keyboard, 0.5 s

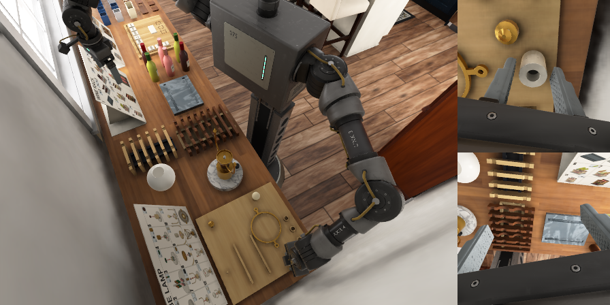R -426 614 675, 0 100 0, -72 0 69, 110. L 246 1035 92, 0 100 0, 21 0 -98, 44. Base. Camera 1079, 0 87 49, 100 0 0

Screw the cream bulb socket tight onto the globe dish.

L> f3 x40
